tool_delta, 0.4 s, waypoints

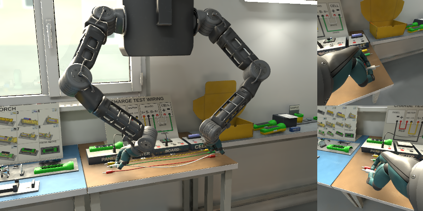R -189 502 1167, -51 85 -14, -28 -1 96, 0, tips 18 42 104, 18 65 106, 7 45 63, -10 43 56. L 294 503 1337, 49 86 16, 31 0 -95, 1, tips 18 -35 106, 18 -57 108, 6 -46 62, -10 -44 55. Base. Camera 543, 0 19 98, 100 2 0

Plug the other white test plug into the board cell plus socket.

R468544426501457498500t501506497i501494498m500500500r500500500 L515460455506454510499t501491495i501508496m500500500r500500500 B500500500
